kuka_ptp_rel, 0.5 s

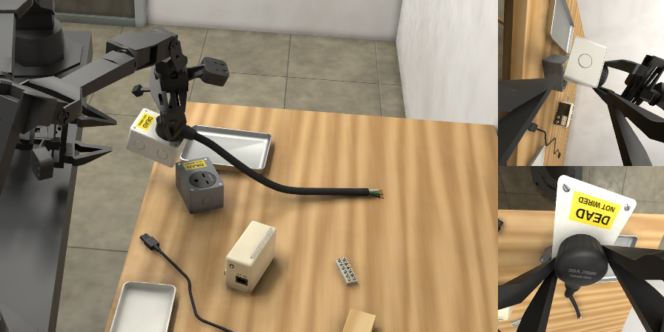R joints 54 34 61 4 75 46, 376 -18 153, 5 19 -98, -12 98 18, 54. L joints 90 45 78 -79 89 26, 257 -21 131, 98 8 -17, 18 -11 98, 66. Camera 379 -1346 1035, 9 80 -59, 100 -9 4

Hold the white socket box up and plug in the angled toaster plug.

R: PTP_REL {A1 0.63, A2 -1.68, A3 0.73, A4 -4.60, A5 -0.39, A6 16.16}
R: GRIP(44.0)
L: PTP_REL {A1 0.87, A2 -17.35, A3 19.43, A4 -2.15, A5 -17.81, A6 15.96}
